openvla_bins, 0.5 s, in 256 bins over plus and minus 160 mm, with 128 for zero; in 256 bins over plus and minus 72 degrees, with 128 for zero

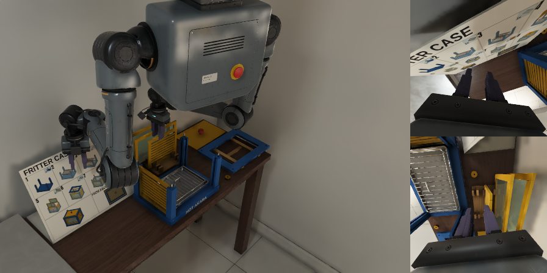R -208 -9 1728, -7 82 56, -81 -37 44, 26. L -472 105 1456, -8 82 57, 97 -8 25, 32. Base. Camera 1195, 7 -82 -57

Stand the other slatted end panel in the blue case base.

125 115 151 127 135 133 70 128 128 128 128 128 128 88 128 128 128
